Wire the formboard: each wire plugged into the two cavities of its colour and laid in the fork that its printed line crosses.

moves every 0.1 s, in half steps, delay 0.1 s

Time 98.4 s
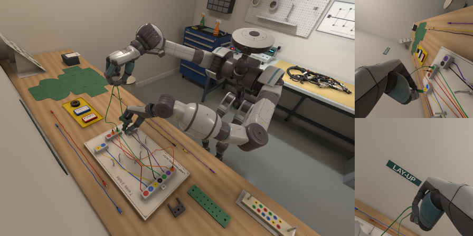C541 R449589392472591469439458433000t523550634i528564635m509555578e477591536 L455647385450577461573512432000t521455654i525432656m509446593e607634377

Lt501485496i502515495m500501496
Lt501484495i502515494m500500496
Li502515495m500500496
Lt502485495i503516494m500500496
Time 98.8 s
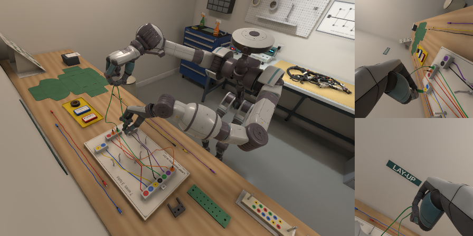C541 R449589392472591469439458433000t523550634i528564635m509555578e477591536 L455647385450577461573512432000t521453653i525433655m509446588e607634377

Lm500500496
Lt503484495m500500496
hold
Lt502490496i501510496m500500501
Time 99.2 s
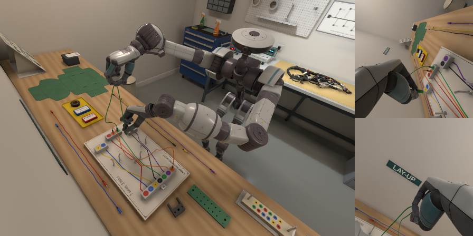C541 R449589392472591469439458433000t523550634i528564635m509555578e477591536 L455647385450577461573512432000t521453653i525433655m509446583e607634377

Lt501500499i499499499m500500506
Lt501506500i499491500m500500508
Lt501507500i499490500m500500508
Lt501507501i499491500
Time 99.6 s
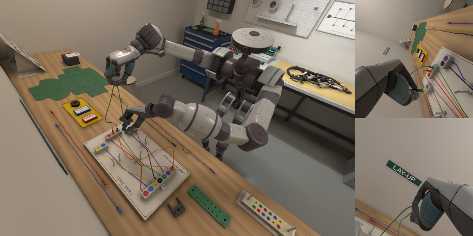C541 R449589392472591469439458433000t523550634i528564635m509555578e477591536 L455647385450577461573512432001t521458653i524426655m509446591e607634377

Lt500503500i499497500
hold
Li500501500
hold
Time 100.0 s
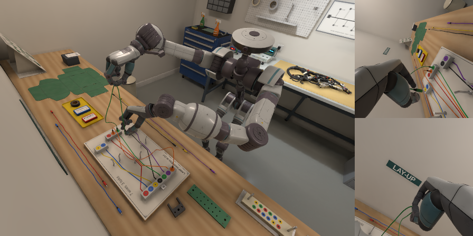C541 R449589392472591469439458433000t523550634i528564635m509555578e477591536 L455647385450577461573512432006t521461653i523423655m509446593e607634377

hold
L500500500501500498500
L500500500504500497500t500499500i500502500
L500500500504500497500t500499500i500501500
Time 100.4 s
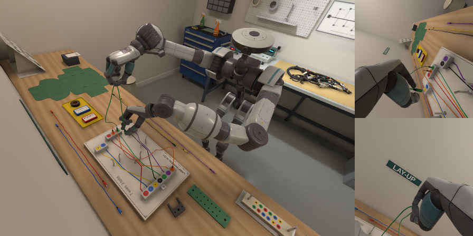C541 R449589392472591469439458433000t523550634i528564635m509555578e477591536 L455647385451578462573512432005t521460653i524424655m509446593e607634377

L499500497504500497500t501496499i501505499m500500498
Lt500499500i500501500m500499500
Lt500501500
L501500503t500496499i501504499m500500499
